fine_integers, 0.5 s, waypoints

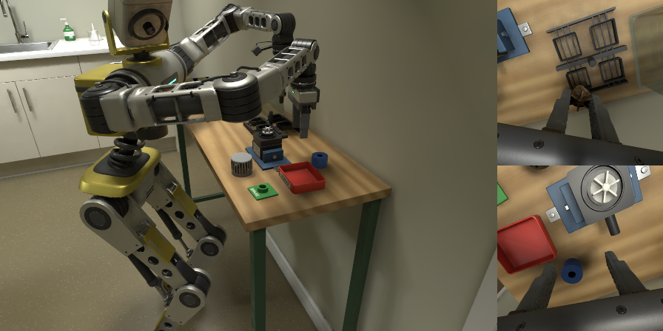R 464 30 106, -1 0 -100, -31 95 0, 67. L 393 255 145, 0 0 -100, 1 100 0, 26. Base. Camera 482 -887 483, -16 86 -48, 99 17 -2
46380,2965,10593,4983,-30970,-58,6727,39270,25544,14515,213,31394,21,2561,0,0,0

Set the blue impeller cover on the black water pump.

52413,1816,7231,7870,-30453,-96,7015,39268,25552,14554,206,31396,9,2000,-3,-7,-2
